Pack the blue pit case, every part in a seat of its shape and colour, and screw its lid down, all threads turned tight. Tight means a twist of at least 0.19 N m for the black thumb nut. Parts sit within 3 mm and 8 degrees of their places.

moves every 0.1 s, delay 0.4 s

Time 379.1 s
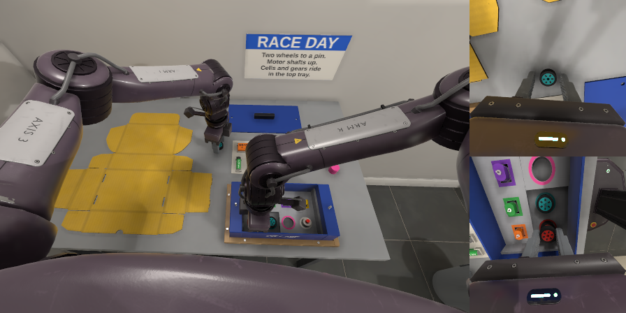C557 R517654294500600500497500400029e583553299 L489661363500600500529500596046e441558316 E507557

hold
hold
hold
hold
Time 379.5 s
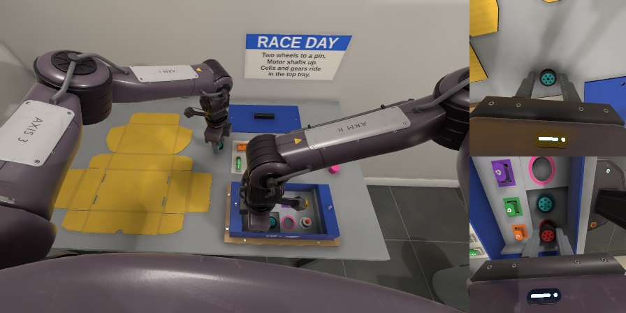C557 R517654294500600500497500400029e583553299 L489661363500600500529500596046e441558316 E507557

hold
hold
R500503499 L500499499500500500460
R500506499 L500499499500500500460
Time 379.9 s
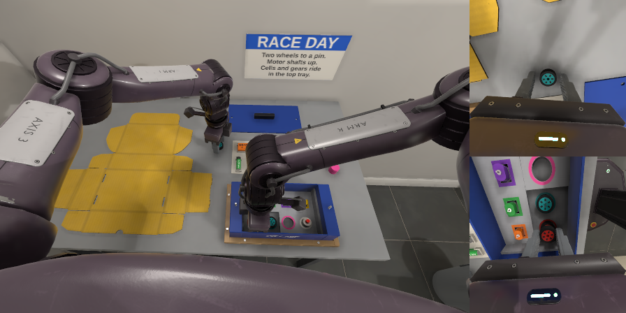C557 R517654294500600500497500400029e583553299 L489661363500600500529500596046e441558316 E507557

R500506499 L500499498500500500460
R500505499500500500510
R500503499500500500507 L499499499500500500469
hold
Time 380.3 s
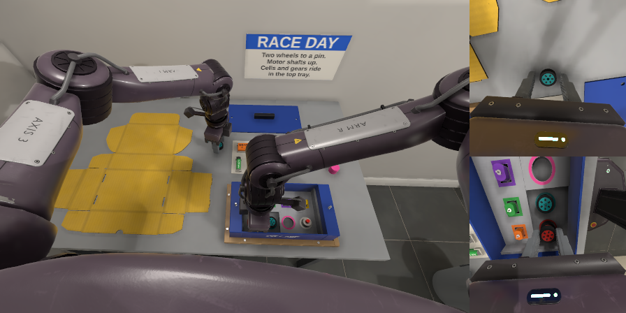C557 R517655294500600500497500400029e582554300 L489661363500600500529500596046e441558316 E507557

hold
R500499499 L500498499
R500493499 L500492498
R502484500 L501484497
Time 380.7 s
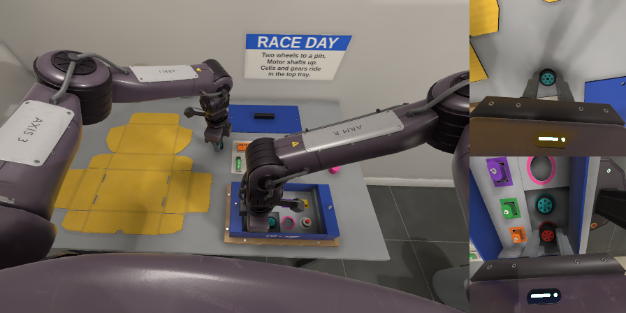C557 R517657294500600500497500400038e582554300 L489661362500600500529500596030e441558316 E507557

R511475505 L506475489500498500500e497485501
R521470512e524476490 L512468478500496500500
R532473519e531476485 L518470468500496500500
R540479524500500500507 L524475460500496500500e498486500
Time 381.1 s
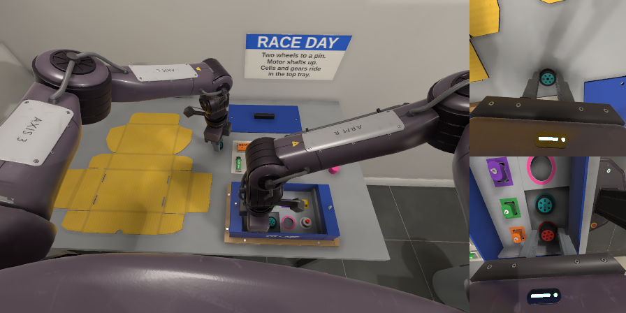C557 R517653294500600500497500400036e583553299 L489657362500600500529500596030e440556316 E507557

R544487527 L526481457500496500500e506482500
R546492527 L526487454499496500500e511484500
R546495528 L527490453499495500500e513491501
R545497528 L527492454499495500500e519490501
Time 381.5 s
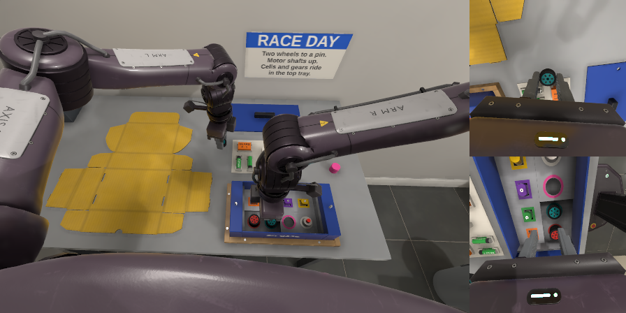C557 R527642305500600500496500400036e593542296 L493644353500600501523499597030e433548319 E507557

R545500528 L526495454499496500500e522492501
R545502528 L526497453500496500500
R544504528 L527498453500495500500e527498500
R544506528 L527501453500495499500e532496498
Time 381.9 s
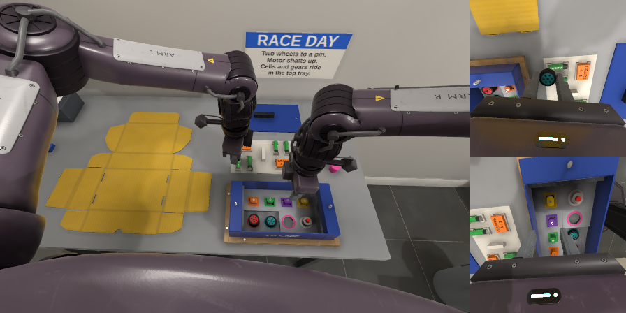C557 R547639314499600500497500400043e609539283 L506639332500600500517500599030e441541316 E507557

R543509527 L525505454500496499500e533502497
R540512525 L523508456499496500500
R531515519 L518511466499496500500
R520515513 L512513477500497500500
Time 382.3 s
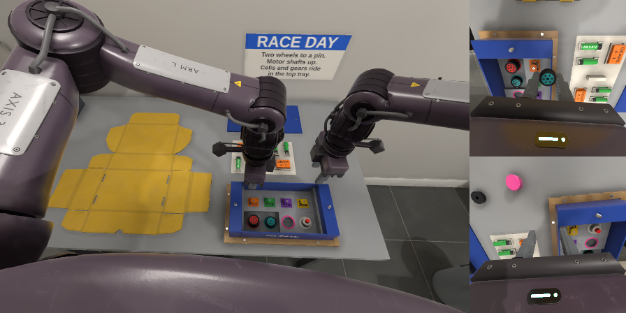C557 R568641330499600500498500400043e612540280 L518639311500600500508500600030e451540317 E507557

R509511506 L505511487
R503506502 L501507495
hold
R499500499 L499500499
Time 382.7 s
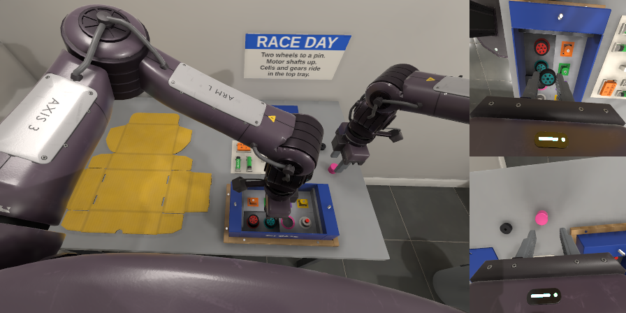C557 R582648339499600500498500400043e612543281 L526644296499600500503500600030e462545316 E507557

hold
hold
hold
hold
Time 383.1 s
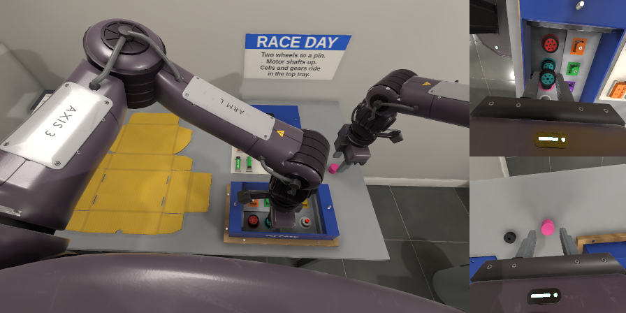C557 R585650338499600500497500400043e614545279 L529647293500600500503500600030e466547314 E507557

R498498499 L498499500
hold
hold
L499500499
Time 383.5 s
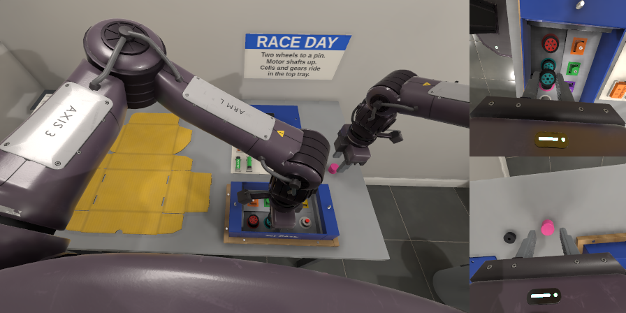C557 R583649340499600500497500400043e612544281 L527646295500600500503500600030e463546315 E507557

hold
hold
hold
hold
